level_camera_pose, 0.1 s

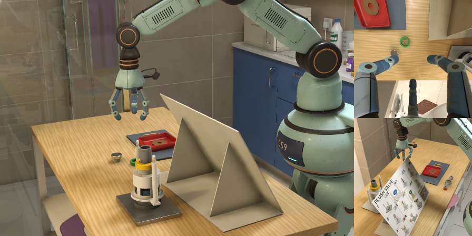R -156 504 1636, 0 100 0, -10 0 -99, 70, tips 0 -43 147, 37 21 147, -38 22 147. Base. Camera 695, -1 30 95, 100 2 0
R461626659500600500490500401070t500500500i500500500m500500500 B500500500

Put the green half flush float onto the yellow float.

R462638668500600500490500401070i501501500
